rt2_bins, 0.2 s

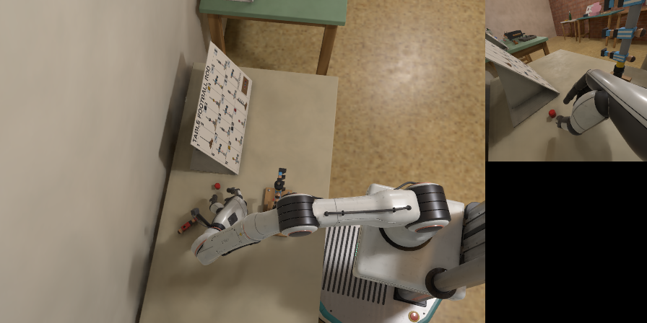R 670 -24 55, 46 -53 -71, -76 -65 -1, 20, tips 22 37 176, 21 96 178, 9 62 105, -14 57 94, -30 55 85. Base. Camera 404 454 1759, 12 -34 -93, -97 -25 -4

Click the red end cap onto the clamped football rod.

0 138 117 122 128 130 128 217 128 128 128 128 128 128 128 128 128 128 128 128 128 128 128 128 128 128
